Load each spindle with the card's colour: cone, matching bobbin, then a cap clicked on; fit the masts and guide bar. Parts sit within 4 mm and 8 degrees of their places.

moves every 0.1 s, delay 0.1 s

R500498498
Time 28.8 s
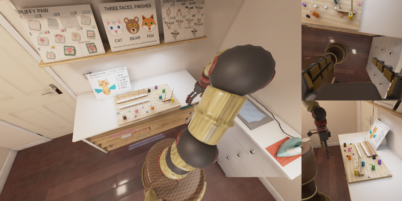C553 R586661374500600500587500550132e545535296

B502498505
B507492518
R499499500 B514486534
B520480549
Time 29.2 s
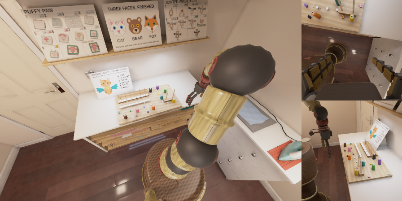C553 R586660375500600501587499550132e546535297

B524475560
B527473567
B527473567
B525475562
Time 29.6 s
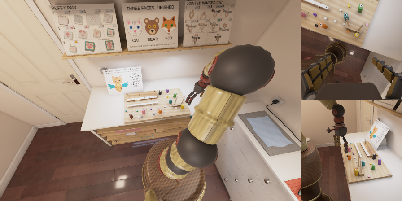C553 R586661374500600500587500550132e545535294

B521479552
B516484538
B509491522
hold
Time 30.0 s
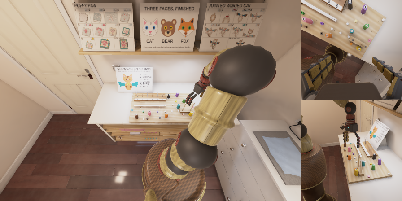C553 R586661373501600500587500550132e545534293

hold
hold
hold
hold
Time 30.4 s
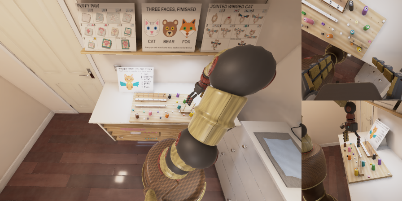C553 R586660374500600500587499550132e545534296

hold
hold
hold
R493504497500502500460
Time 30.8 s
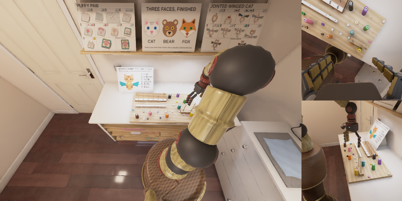C553 R586661374500600500587500550132e545535296

R485511498500505500460
R476519499500508500460
R468524499500510500500
R462529497500511500500
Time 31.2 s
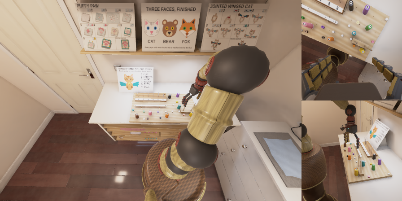C553 R578667374501600500591500542130e544535297

R460532496501512500460
R460532497501513501460
R459532497501513501460
R459533498501513501460
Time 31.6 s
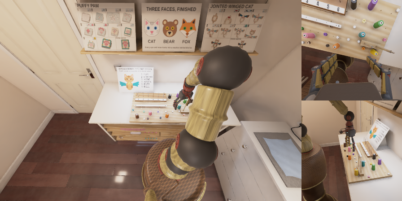C553 R559684374501600500598499521093e540539304

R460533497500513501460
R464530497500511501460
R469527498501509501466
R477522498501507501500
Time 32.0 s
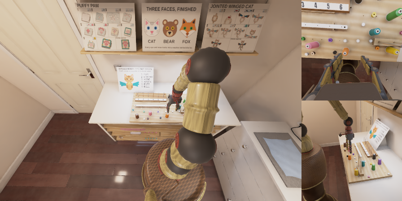C553 R545696373501600499600499506061e537543311

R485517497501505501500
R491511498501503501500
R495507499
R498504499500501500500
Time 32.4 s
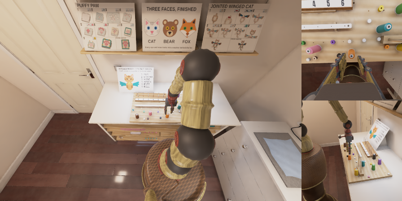C553 R539704373500600500600500499040e535547317

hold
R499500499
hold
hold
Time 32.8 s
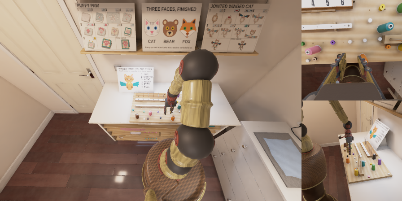C553 R539705373500600500600500498040e534547318

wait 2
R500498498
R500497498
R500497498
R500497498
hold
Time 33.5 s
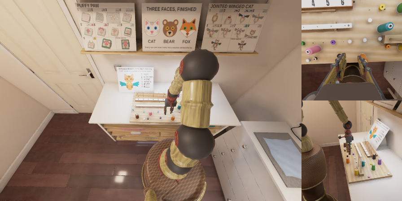C553 R539704373500600500600500498040e534547317

hold
R506498495
R513498492
R520497488
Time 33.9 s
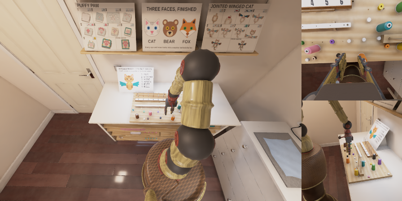C553 R541704372500600500600500498040e535547317

R524497486
R521497487
R516498491
R510499494
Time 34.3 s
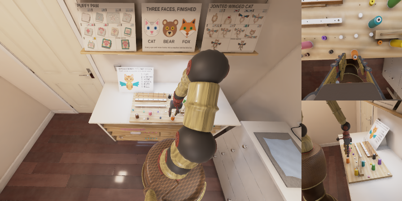C553 R549704367500600500600500498040e539546314

R506500496500500500500
R503499497
R502499497
hold
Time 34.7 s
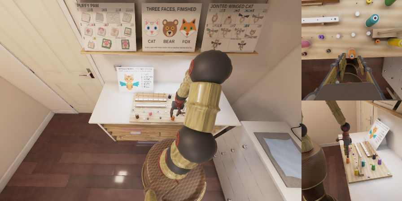C553 R552704366500600500600500498040e541546313

hold
hold
R500505499
R500511499
R500516498
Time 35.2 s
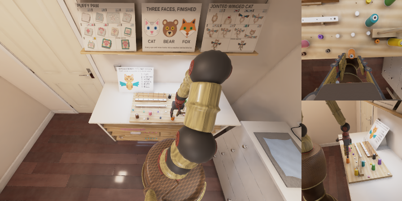C553 R552705366500600500600500498040e541546314

R500516499
R500512498
R500507498
R500503498
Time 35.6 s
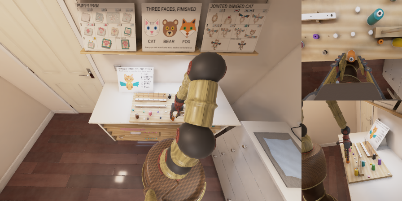C553 R553712366500600500600500498040e542550319

hold
hold
R499498499500500500460
hold
R500499498
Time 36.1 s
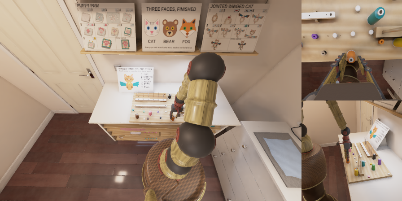C553 R553713366500600500600500498040e543551320

R500499498
hold
hold
hold
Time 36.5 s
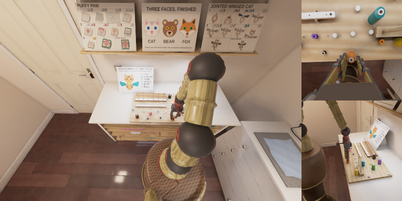C553 R553713366500600500600500498030e543551320

hold
hold
hold
R499497499
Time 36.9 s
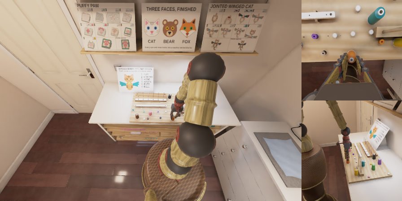C553 R553713366500600500600500498028e543551320

R496492502
R490487506
R480484513
R471482521
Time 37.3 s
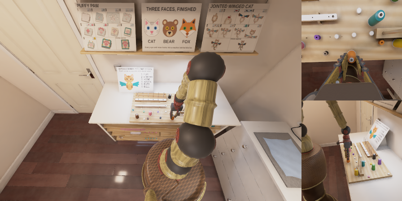C553 R550711367500600500600500498028e541550319

R464483526
R460485529
R460485529
R460485529
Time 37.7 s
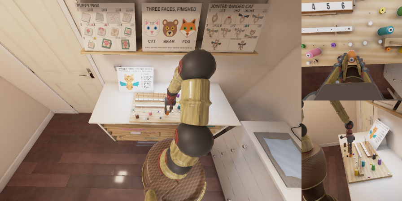C553 R536704378501600500600499498028e533548320

R460485529501500501500
R459486529
R459486529
R459486529
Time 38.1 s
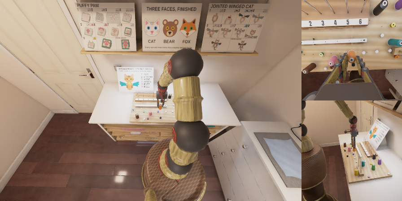C553 R519698391501600500600499498028e525549324

R460486529
R460485529
R460485529
R460486529
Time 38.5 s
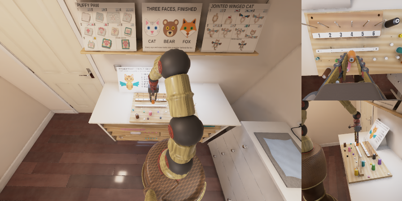C553 R502693405500600500600500498028e518553329

R460486529
R460486529
R460485529
R460486528
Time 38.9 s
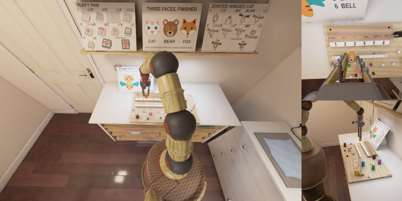C553 R484687418500600500600500498028e510558335

R464489526
R469492523
R476496518
R483499512
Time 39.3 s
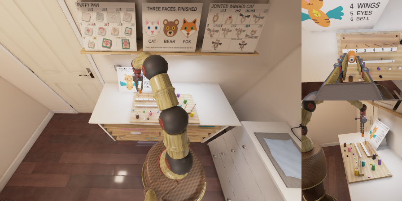C553 R467683430500600500600500498028e501567343

R490502507
R495502503
R499502501
R500501500
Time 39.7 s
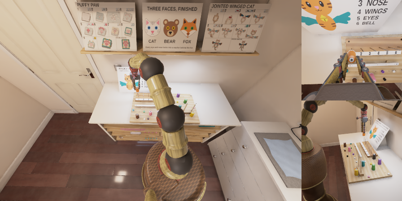C553 R463684433500600500600500498028e500569345

R501500499
hold
hold
hold
hold
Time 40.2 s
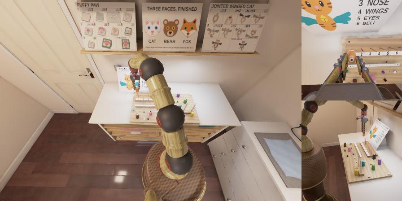C553 R463685434500600500600500498028e499570345

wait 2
R502498499
hold
R501498499
hold
R501501499
R502506500
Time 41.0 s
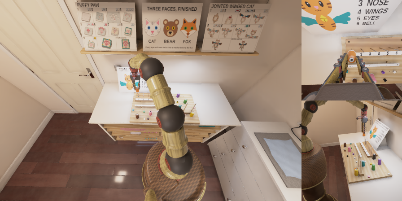C553 R463685434500600500600500498028e499570345

R502512501
R501516500
R501523499
R501530499
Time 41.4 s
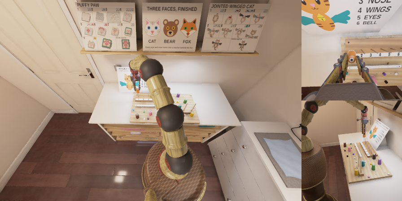C553 R463690434500600500600500498028e499572347

R501532499
R501529498
R501521498
R501513499
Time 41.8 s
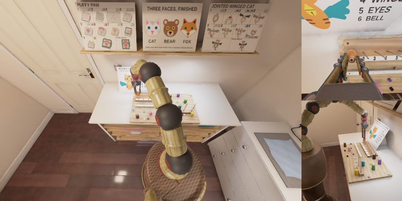C553 R463705434500600500600500498028e497580351

R501506499
hold
R501499499
hold
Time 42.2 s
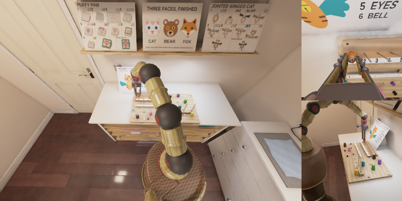C553 R463708434500600500600500498028e497581352

hold
R501499499500500499510
hold
hold
hold
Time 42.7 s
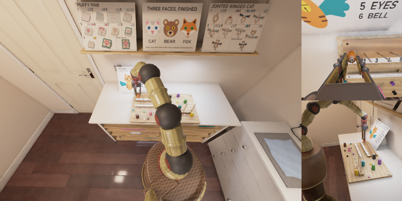C553 R464708434500600500600500498035e497581352

hold
hold
R500494499
R500486499
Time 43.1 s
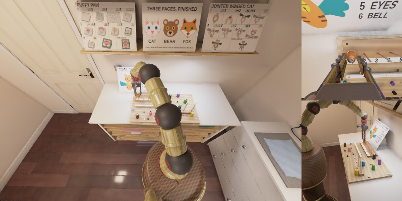C553 R464708434501600500600499498038e497581352

R500478493
R501472482500500500503
R502476468
R502487456
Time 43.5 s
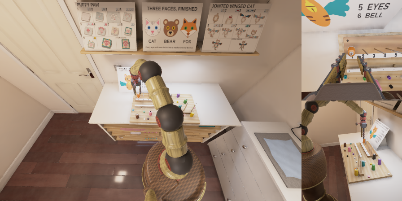C553 R464699429500600501600500498038e498575347

R502498449
R502501448
R501502449
R502502449
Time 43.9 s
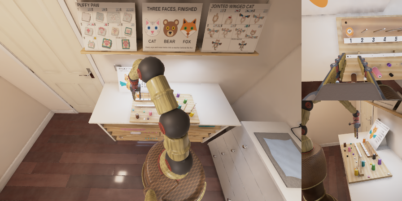C553 R464698408500600501600500498041e499563336

R503502448
R503501448
R502502451
R502503457
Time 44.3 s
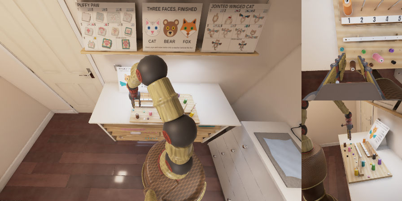C553 R464700386500600501600500498041e499555324

R502504466
R502505476
R502505484
R502505491
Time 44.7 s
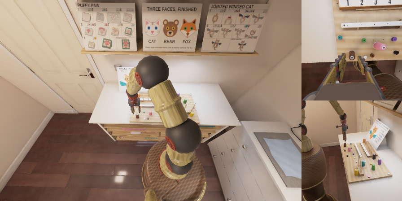C553 R464702374501600501600499498041e499552318

R502503495
R502501498
R501500499
hold
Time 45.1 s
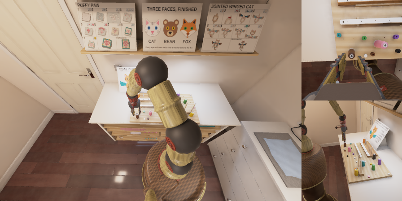C553 R464704372501600500600499498041e499552317

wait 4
R502499500
hold
hold
R502498500
hold
R502499500
R501505500
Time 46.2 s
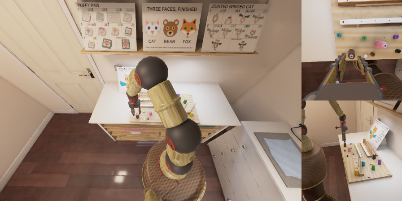C553 R464705372501600500600499498041e499552318

R501511500
R501515501
R502515501
R502512500
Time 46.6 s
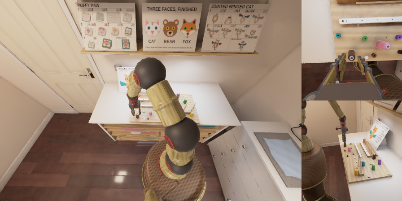C553 R464709372501600500600499498041e497555320

R502508499
hold
R501499499
hold
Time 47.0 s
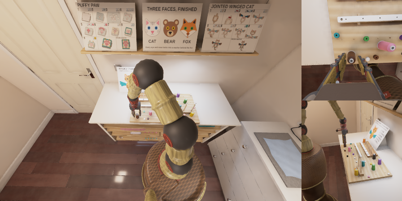C553 R465713372501600500600499498041e496558322

R501499500500500500460
hold
hold
hold
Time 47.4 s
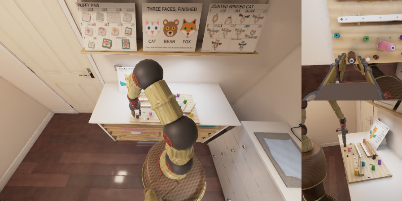C553 R464714372501600500600499498041e496558323

hold
hold
hold
hold
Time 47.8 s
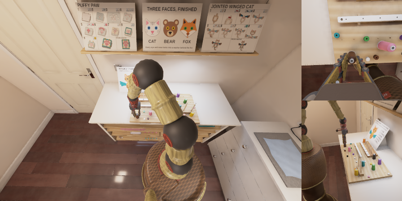C553 R464714372501600500600499498029e496558322

hold
hold
R502497500
R502492504
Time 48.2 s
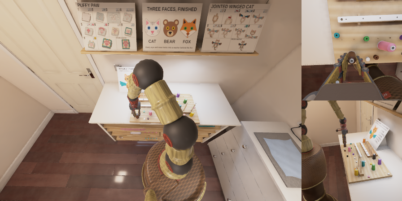C553 R464714372501600500600499498028e496558322

R503485510
R506480521
R508477532
R509476540
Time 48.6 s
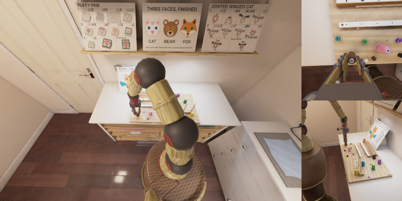C553 R466708377501600500600499498028e498556323

R510476544
R510477545
R510477545
R510477545501500500500
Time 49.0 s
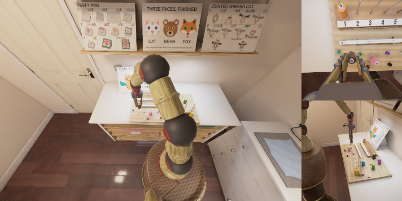C553 R469699395500600499600500498028e502556328

R510477546
R510478545
R510479544
R509481541
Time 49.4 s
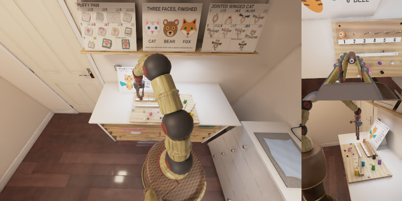C553 R473689415500600499600500498028e505560335

R508484536
R507490528
R505495520
R503499511
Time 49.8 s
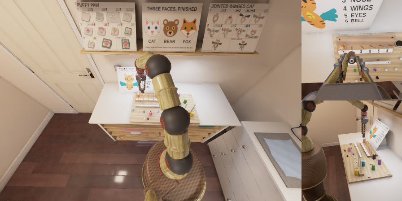C553 R477683431500600499600500498028e506565342

R501501506
R501502502
hold
R500500498
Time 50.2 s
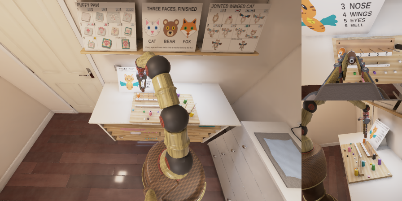C553 R478684435501600500600499498028e506567345

hold
hold
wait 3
R500498498
hold
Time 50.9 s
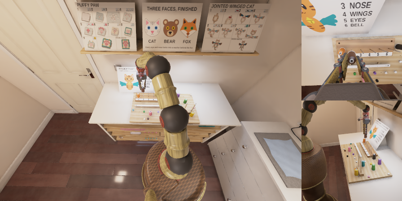C553 R478685435501600500600499498028e506567345

hold
hold
R500503500
R500509500
R500515499
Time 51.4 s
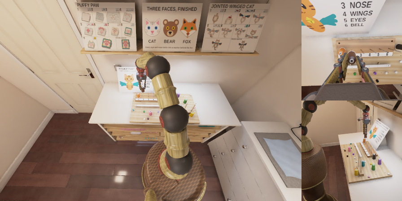C553 R477686435501600500600499498028e506568345

R500519499
R500526499
R501532498
R501532498
